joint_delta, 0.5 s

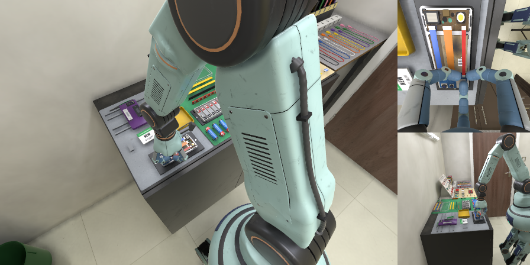R joints -10 18 131 -2 26 -138, 347 65 31, 0 0 -100, -87 50 0, 12, tips 0 -14 132, 13 7 133, -12 7 133. Torso joints 304. Camera 29 169 643, 47 -33 -82, -57 -82 0

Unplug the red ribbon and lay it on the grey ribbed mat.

R499510502498488503494t500504500i496498500m505498500
